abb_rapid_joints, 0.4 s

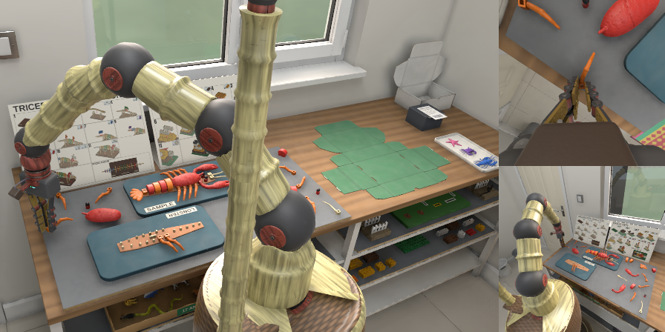R joints -21 41 22 73 0 43 86, 672 250 58, 1 0 -100, -91 -42 -1, 12. Torso joints 208. Base. Camera -407 604 1000, 56 -61 -56, -69 -72 9
MoveAbsJ [-21.2,41.1,22.1,73.2,-0.2,42.8,86.2], vmax, fine, tool0;
g_MoveTo 12.2;
Set_torso [207.8];
Set_base [0.0,0.0,0.0];

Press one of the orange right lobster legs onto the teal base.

MoveAbsJ [-18.2,30.6,24.2,82.7,0.1,41.9,71.8], vmax, fine, tool0;
g_MoveTo 0.0;
Set_base [0.2,0.1,0.0];
